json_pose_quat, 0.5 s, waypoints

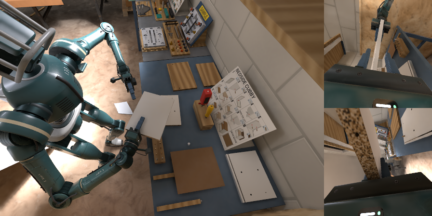R 464 -44 1029, 22 98 0, -1 0 -100, 16. L 383 109 1031, 47 -88 1, 1 0 -100, 42. Base. Camera 595 -387 1712, -5 53 -85, 99 11 1
{"right": {"position": [0.464, -0.044, 1.029], "rotation": [0.702, -0.703, 0.079, -0.075], "gripper": 0.016}, "left": {"position": [0.383, 0.109, 1.031], "rotation": [0.173, -0.167, 0.685, -0.688], "gripper": 0.042}, "base": [0.000, 0.000, 0.000]}

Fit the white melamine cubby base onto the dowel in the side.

{"right": {"position": [0.464, -0.044, 1.030], "rotation": [0.706, -0.700, 0.077, -0.077], "gripper": 0.000}, "left": {"rotation": [0.176, -0.164, 0.687, -0.686]}, "base": [0.009, 0.018, 0.032]}
